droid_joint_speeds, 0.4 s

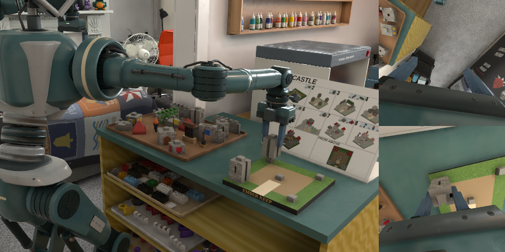R joints 87 97 -92 74 -88 86 -2, 303 -670 891, 0 1 -100, -36 -93 -1, 44. L joints 127 42 -109 88 -64 97 -137, 478 233 1102, 0 0 -100, 0 100 0, 110. Torso joints 347. Base. Camera -820 -830 1322, 88 35 -33, 38 -93 2

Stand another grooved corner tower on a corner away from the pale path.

[-0.03, 0.01, -0.04, 0.04, 0.00, -0.08, 0.01, 0.66, 0.00, 0.00, 0.00, 0.00, 0.00, 0.00, 0.00, 0.00, 0.000, 0.000, 0.000, 0.000]
